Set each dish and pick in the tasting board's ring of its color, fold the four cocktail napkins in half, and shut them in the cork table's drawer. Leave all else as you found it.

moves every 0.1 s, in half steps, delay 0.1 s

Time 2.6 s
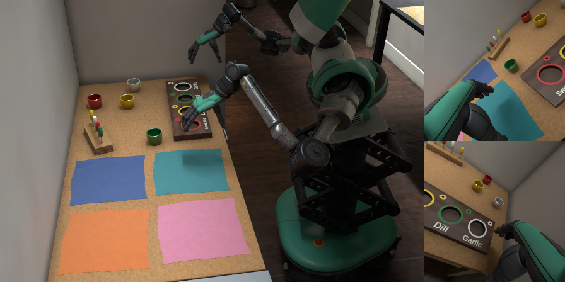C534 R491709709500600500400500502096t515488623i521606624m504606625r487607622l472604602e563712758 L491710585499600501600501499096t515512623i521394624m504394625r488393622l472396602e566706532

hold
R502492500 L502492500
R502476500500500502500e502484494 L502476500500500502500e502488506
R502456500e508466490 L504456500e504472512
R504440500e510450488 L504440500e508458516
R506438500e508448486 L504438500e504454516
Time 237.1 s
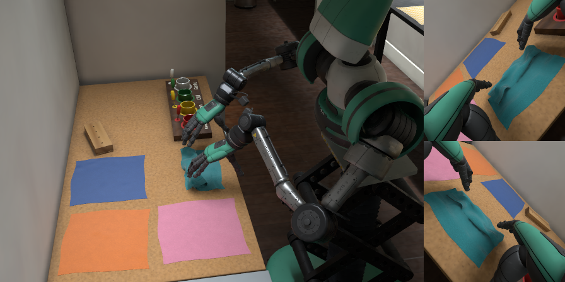C534 R494728593500600500408500460096t514471615i523621617m504631619r485627612l467615594e570688669 L500728546500600500599500486096t514526617i523380618m504369618r485373613l470394601e560711471

R502518498503498494500i500504497 L503518504499500494500
R504522499503498494500i500504497 L503522504499500494500
R504522499503500494500 L503522506499500494500l500498498
R504520499503500494500 L501520506499500494500l500498498
R502516500503500494500 L501516504
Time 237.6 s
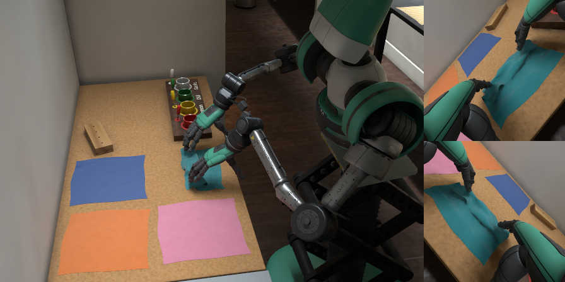C534 R495733593505600502409505459096t514471615i523623615m504631619r485627612l467615594e569690667 L501733547505600499599495486096t514526617i523380618m504369618r485373613l469392600e560712472

R500510500 L502510502501500496500l499498498
R500506500 L502506502
hold
Ll499498498
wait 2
R500500500 Ll500498498
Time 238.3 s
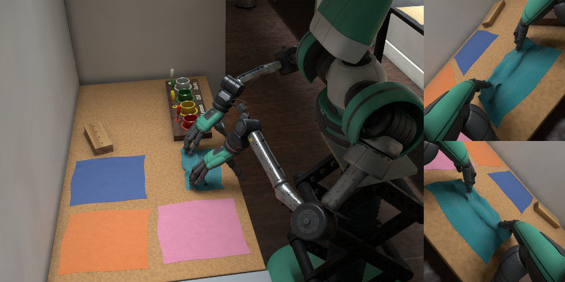C534 R495735593507600503409507459096t514471615i523624615m504631619r485627612l467615594e569692666 L501735548508600499599492486096t514527617i523380617m504369618r485373613l469394601e561713473

R500502500 L500500500i500497498
L500502500
R502504500 L500504500l499498499
R502504500 L502504500
R500504500 L502504500
L500504500l500498498
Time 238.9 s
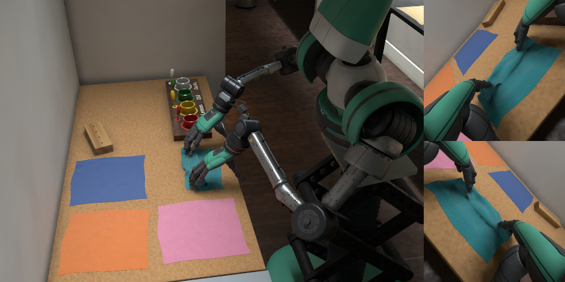C534 R495736593506600503409507459096t514471615i523624615m504631619r485627612l467615594e569692666 L502736548508600499599492486096t514527617i523380617m504369618r485373613l469393601e561713473

R496504499 L496504497l500498498
R492504499 L492502497
R488504496i501504498 L488502496l499498499
R484504496 L484502498
R482504498 L480502495i500497498
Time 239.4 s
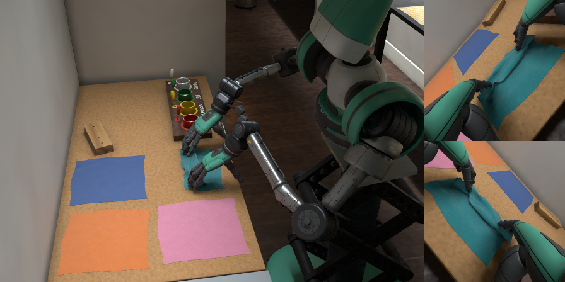C534 R493737592506600503409507459096t514471615i524626614m504631618r485628612l467615594e568693665 L500737547508600499599492486096t514527616i523380617m504369618r485373613l469393601e561713473

R480502497i500501500 L480502495l500498498
R480502497 L480504495l500498498
R480504495 L480504495
R480504495i500501499 L481504493l499498498
R480504497 L481504493m500499500
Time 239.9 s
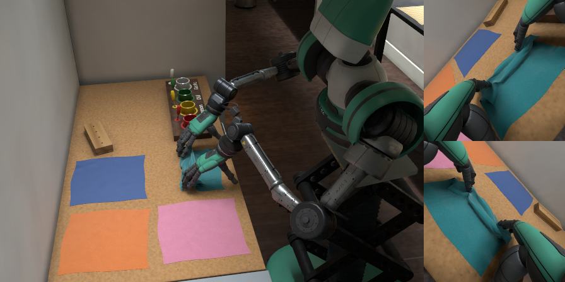C534 R489737591506600503409507459096t514471615i524626614m504630619r485628612l467615594e565696663 L495737546507600499599493486096t514527616i523379617m504369618r485373613l469393601e559712473

R478504497 L478504495
R480504497i500503498 L478504495l499498499
R480504497 L478504495
R482506498 L481504493
R484504498i500501500 L484506496l500498498
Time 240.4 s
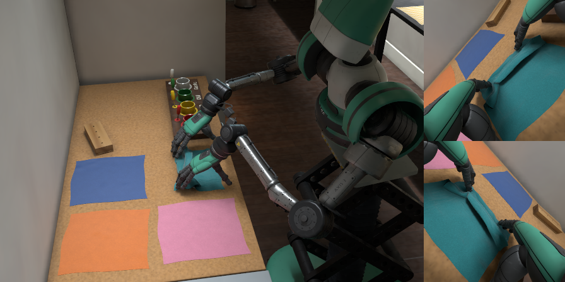C534 R484737591506600503409506459096t514471615i524628612m505630619r485628612l467615594e562698660 L491738545507600499599493486096t514527616i523379617m505370619r485373613l468392600e558711474

R486504498 L488504496i500497498l500498498
Ri500499501 L490504497
R494504499 Ll499498498
hold
hold
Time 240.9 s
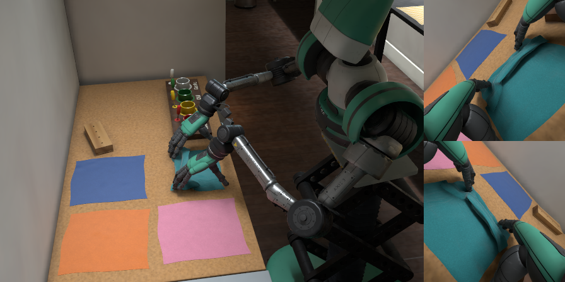C534 R482737590505600503409506459096t514471615i524627613m505630619r485628612l467615594e561699658 L489738545506600499599493486096t514527616i523379617m505370619r485373613l469393601e557711474

Ll500498498
Li500497498
hold
R498500500500500500500 Ll499498499
R498500500500500498500
R500500502 Li501497498
R504494503501500496500 Ll500498498
R510492503 Ll500498498
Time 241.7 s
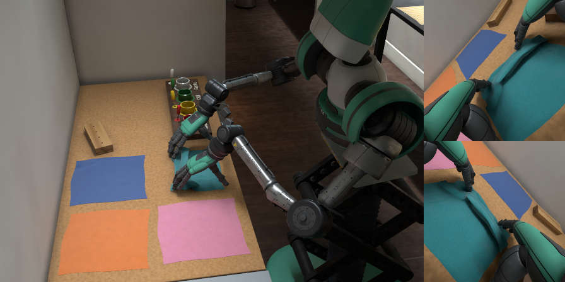C534 R482737590506600503409507459096t514471615i524627613m505631618r485628612l467615594e561699658 L488738545506600499599493486096t514528616i523377616m505370619r485373613l469392600e557711474

R511492506 Li500497498
R513498508 Ll499498499
R511504506 Li500497498
R508510503 Li500497498
R502510502 Ll500498498
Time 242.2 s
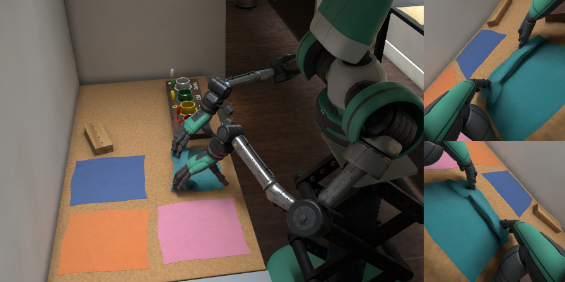C534 R485737592507600503409508459096t514471615i524627613m504632618r485628612l467615594e562697660 L488738545506600499599493486096t514528616i524374614m505370619r485373613l469391600e557711474

Ll500498498
hold
Ll499498498
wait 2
Ll499498498
R498504500
hold
Ll500498498
R500504500
hold
R498504500 L498504500l499498499
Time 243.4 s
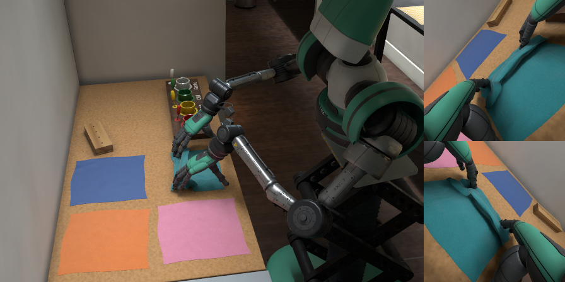C534 R485738592506600503409507459096t514471615i524627613m505632618r485628612l467615594e563697661 L488738545507600499599493486096t514528616i524373613m505370619r485373613l470394601e557711474

R496504499 L496504499
R492504499 L494504497
R488504498 L490504497l500498498
R486504498 L488504496l500498498
R484504496 L486504496
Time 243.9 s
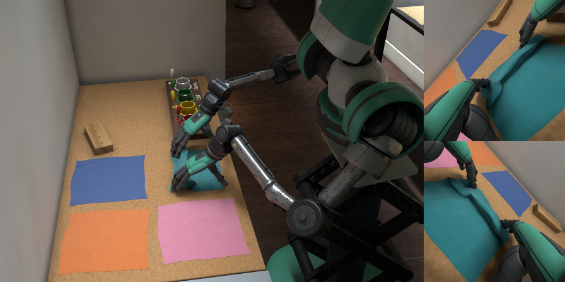C534 R484738592506600503409506459096t514471615i524627613m505631619r485628612l467615594e563698660 L487738544506600499599493486096t514528616i524373613m505370619r485373613l469392600e557710474

R484504496 L486506496l499498499
R484504498 L486504496
R484504498m499502499 L486504496
R482506498m498504499 L486506496l500498498
R482506498m497504498 L486506496l500498498
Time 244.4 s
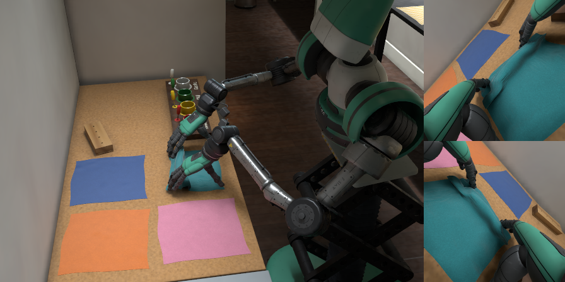C534 R480738591506600503409507459096t514471615i524627613m505630619r485628612l467615594e561699658 L485738544506600499599493486096t514528616i524373613m505370619r485373613l468391599e556710474

R484504498m496504498 L488504496
R484504498 L486504496l499498498
R482504496m497501499 L486506496
R486504496m499498500 L488506496
R488504498m502497501 L490506497l499498498
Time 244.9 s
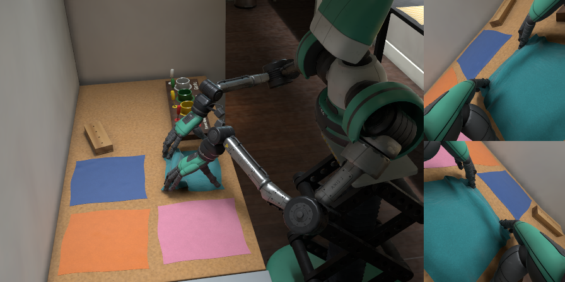C534 R477738590506600503409507459096t514471615i524627613m502633617r485628612l467615594e558700656 L482738543506600499599494486096t514528616i524373613m505370619r485373613l469393600e555709475

R490504499m504496502 L492504497
R492504499m505497503 L494504497
Rm505498503 Ll500498498
Rm504498502
R498508498m502501500
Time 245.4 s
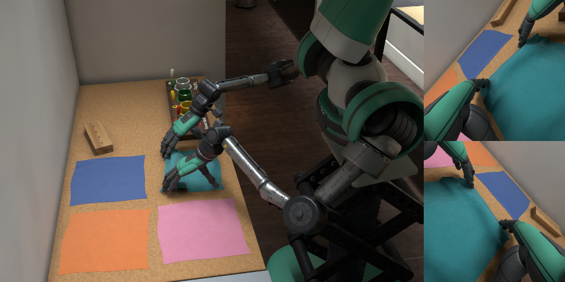C534 R475737591505600503409506460096t514471615i524627613m506628620r485628612l467615594e557701655 L481738543507600499599493486096t514528616i524373613m505369618r485373613l470394601e555709475

Rm500505498 Ll499498499
Rm498508496
Rm496509495
R498504498m495505496 L496502499l500498498
R498496498m495503497 L496498499l500498498
R498488498m497500499 L498492500
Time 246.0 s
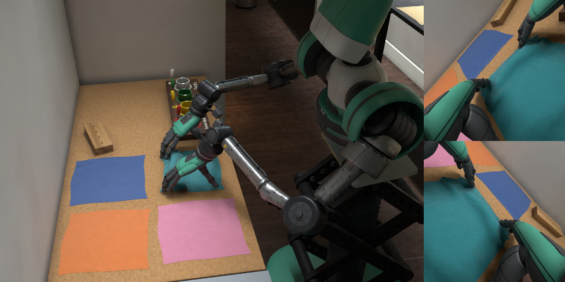C534 R475738590506600503409507459096t514471615i524627613m502636616r485628612l467615594e557701655 L480738543507600499599493486096t514528616i524373613m505369618r485373613l469393600e555709475

R498480498m501496502 L500486500l499498499
R502476498m503496503 L502482500
R506476499m503497503 L506480501
R512484500 L510486503l500498498
R518490498 L516492504l500498498
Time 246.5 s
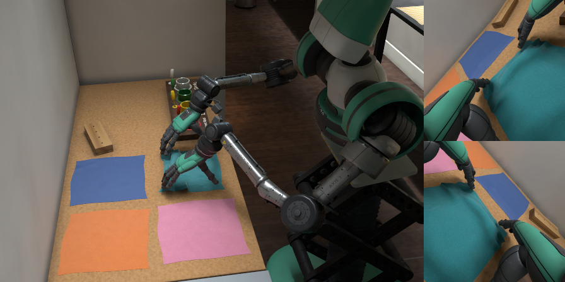C534 R476733590507600503409507459096t514471615i524627613m503633618r485628612l467615594e556700655 L481734543507600499599492486096t514528616i524373613m504368618r485373613l468391600e553708476

R523500497m501499500 L518502504
R520508499 L516506504l499498498
R512516498 L512512504
R506520499 L506516501
R502520500 L502516500l499498498
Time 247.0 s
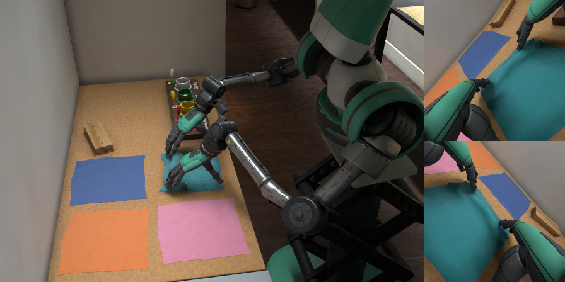C534 R480735590507600503409507459096t514471615i524627613m504631619r485628612l467615594e558699657 L484735544508600499599492486096t514528616i524372613m504368618r485373613l469393601e555709475

R500516500 L500514500
R500512500 L500510500
Ll500498498
hold
R500504500 L500502500
